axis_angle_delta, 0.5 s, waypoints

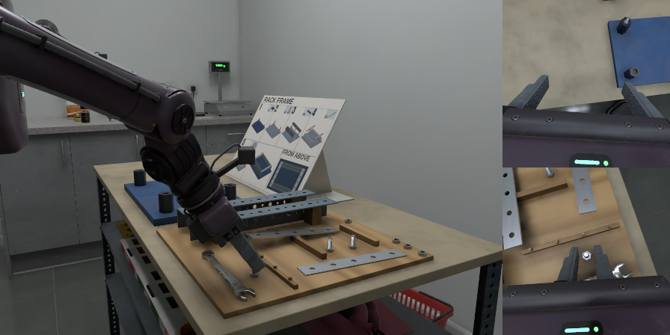R 436 -372 39, 56 -12 -82, -21 -98 0, 22. L 358 432 217, 56 -11 -82, -20 -98 0, 110. Base. Camera 162 -903 309, 45 87 -20, 89 -46 -1

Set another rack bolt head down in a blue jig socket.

right position: 0.0 0.1 -0.3; rotation: -0.01 0.14 -0.99 0.5; gripper: 1.9
left position: 0.0 0.0 0.0
base: 0.0 0.0 0.0
